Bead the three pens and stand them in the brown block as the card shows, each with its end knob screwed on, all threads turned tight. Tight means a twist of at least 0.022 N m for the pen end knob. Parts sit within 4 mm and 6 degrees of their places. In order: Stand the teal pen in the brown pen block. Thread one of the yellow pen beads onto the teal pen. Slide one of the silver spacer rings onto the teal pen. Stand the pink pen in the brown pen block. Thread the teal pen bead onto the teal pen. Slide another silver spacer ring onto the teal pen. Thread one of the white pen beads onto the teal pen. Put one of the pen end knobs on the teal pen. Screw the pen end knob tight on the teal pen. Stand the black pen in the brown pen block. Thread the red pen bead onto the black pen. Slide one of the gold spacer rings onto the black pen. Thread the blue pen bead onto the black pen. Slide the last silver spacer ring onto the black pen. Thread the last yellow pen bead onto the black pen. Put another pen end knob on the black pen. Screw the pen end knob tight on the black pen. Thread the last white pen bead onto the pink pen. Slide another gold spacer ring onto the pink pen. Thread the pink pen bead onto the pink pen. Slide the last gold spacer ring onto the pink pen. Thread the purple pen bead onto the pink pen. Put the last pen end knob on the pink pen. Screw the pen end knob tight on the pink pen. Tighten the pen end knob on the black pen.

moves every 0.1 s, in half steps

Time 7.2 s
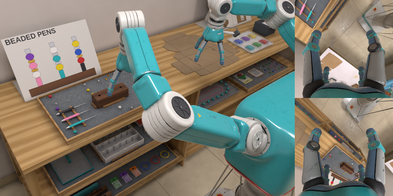C540 R572654505500600499420499440126t500427623i572500623m500572623r428500623e641615526 L493640430500600500580500560126t500573623i573500623m500427623r427500623e518614368

R501498498 L501498498
B500500502
B500500507
B500500516
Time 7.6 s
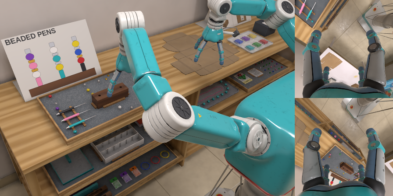C540 R572654505500600499421499439126t500427623i572500623m500572623r428500623e641615526 L493640429500600500579500561126t500573623i573500623m500427623r427500623e518614367

B500500525
R501496496 L502496494 B500501531
B500502537
B500503544
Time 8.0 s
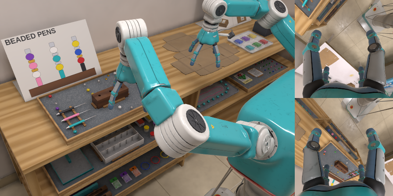C540 R565654498500600499427499432126t500427623i572500623m500572623r428500623e633615526 L494640414500600500573500569126t500573623i573500623m500427623r427500623e525614357

B500505550
B500506555
R500496497 L501498498 B500508560
B500510565
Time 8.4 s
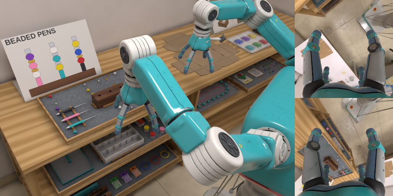C540 R555654485500600499440499420126t500427623i572500623m500572623r428500623e618615525 L500640391500600500560500580126t500573623i573500623m500427623r427500623e539614340

B501512569
L501496498 B502515572
B502517573
L501498498 B502519575
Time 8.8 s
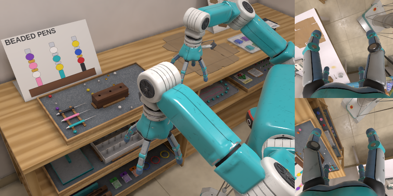C540 R546654469500600499457499410126t500427623i572500623m500572623r428500623e598615519 L511640365500600500543500590126t500573623i573500623m500427623r427500623e562614322

B503521579
R501498498 B504524580
B504526574
B504529570
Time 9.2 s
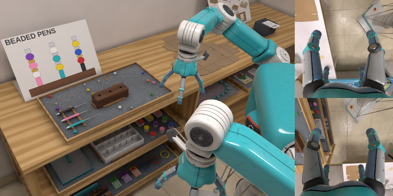C540 R539654443500600499485499401126t500427623i572500623m500572623r428500623e576615507 L535640333500600500515500599126t500573623i573500623m500427623r427500623e592614308

L500496500 B504531569
R501498498 B503534566
B503537559
B503540555
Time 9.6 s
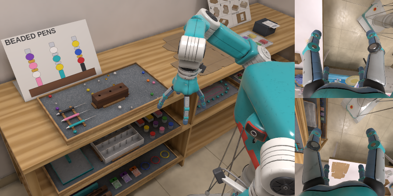C540 R537654420500600499510499400126t500427623i572500623m500572623r428500623e557615491 L560640313500600500490500600126t500573623i573500623m500427623r427500623e623614302

B503542550
B502544545
B501546539
B500549533
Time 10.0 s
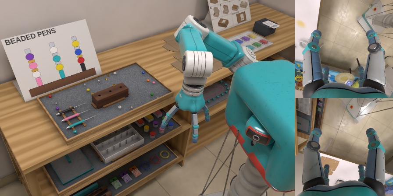C540 R539654402500600500528499404126t500427623i572500623m500572623r428500623e545615475 L582640301500600500471500596126t500573623i573500623m500427623r427500623e647614303

B500551527
L497498500 B500552524
B499554517
B498555508
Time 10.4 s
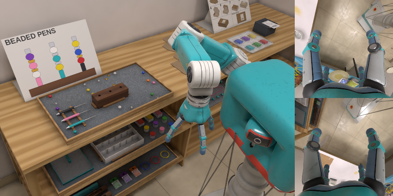C540 R541654393501600500538500407126t500427623i572500623m500572623r428500623e539615465 L593640297500600500462500593126t500573623i573500623m500427623r427500623e660614306

B498556509
B497556509
hold
L496498502
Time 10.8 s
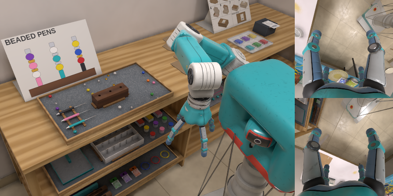C540 R541654391500600500540500408126t500427623i572500623m500572623r428500623e537615463 L596640296500600500460500592126t500573623i573500623m500427623r427500623e662614306

hold
hold
hold
hold
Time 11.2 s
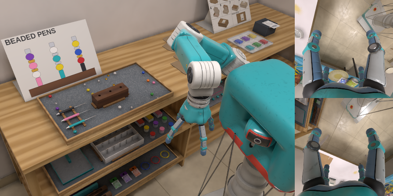C540 R541654392501600500539499408126t500427623i572500623m500572623r428500623e538615464 L595640296500600500461500592126t500573623i573500623m500427623r427500623e661614306

hold
hold
R503496502
hold
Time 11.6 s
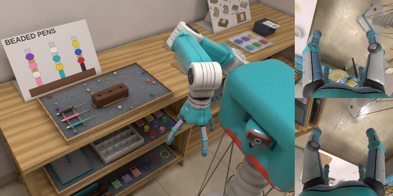C540 R541654391500600500540499408126t500427623i572500623m500572623r428500623e537615463 L596640296500600500460500592126t500573623i573500623m500427623r427500623e662614306

R500498500 B500500500
B506500503
B515500516
B527501522
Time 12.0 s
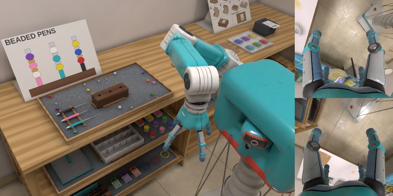C540 R538654385500600500544499410126t500427623i572500623m500572623r428500623e532615457 L598640293500600500455500590126t500573623i573500623m500427623r427500623e663614306

B539502506
B548502510
B555502517
B557502519
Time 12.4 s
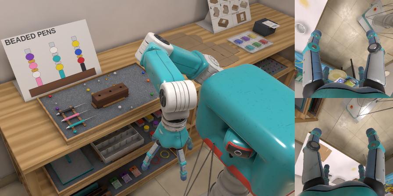C540 R521654368501600500551499414126t500427623i572500623m500572623r428500623e512615441 L587640281500600500449500586126t500573623i573500623m500427623r427500623e653614300

B555503516
B549503513
B540504506
B527504498
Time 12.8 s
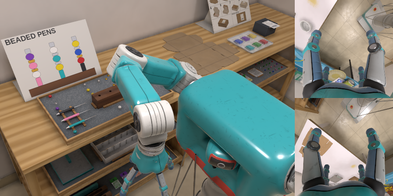C540 R509654351501600500557499418126t500427623i572500623m500572623r428500623e492615423 L582641269500600500442500582126t500573623i573500623m500427623r427500623e645614294

B513505488
hold
hold
hold
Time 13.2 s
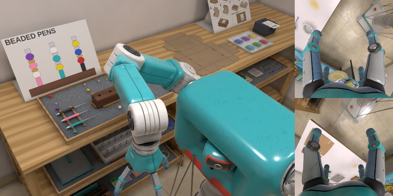C540 R506654353501600500555499417126t500427623i572500623m500572623r428500623e490615422 L577640269500600500445500583126t500573623i573500623m500427623r427500623e640614290

hold
hold
hold
hold
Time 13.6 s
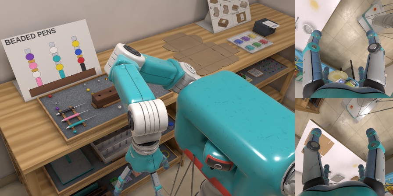C540 R506654353501600500555499417126t500427623i572500623m500572623r428500623e490615423 L577640269500600500445500583126t500573623i573500623m500427623r427500623e640614290

B500500500
B501500497
B501500492
B502500484
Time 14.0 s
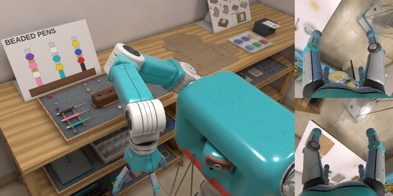C540 R505654353501600500554499416126t500427623i572500623m500572623r428500623e490615423 L574640268500600500446500584126t500573623i573500623m500427623r427500623e639614290

B504499477
B505499470
R499498502 L497498500 B506498463
B507497457
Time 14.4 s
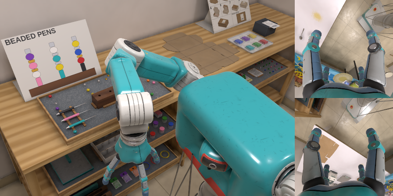C540 R498654360500600500546499411126t500427623i572500623m500572623r428500623e489615430 L559640269500600500454500589126t500573623i573500623m500427623r427500623e626614284

R499498502 B509495452
B510494448
L497498500 B511492445
B511490442
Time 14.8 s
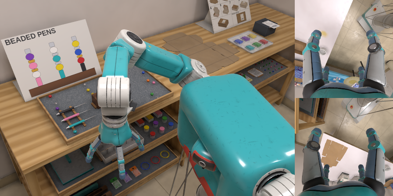C540 R486654374500600500528499404126t500427623i572500623m500572623r428500623e490615443 L528640273500600500472500596126t500573623i573500623m500427623r427500623e600614276

L499498502 B512488444
B513486443
B514484441
R499498502 L499498502 B515481440
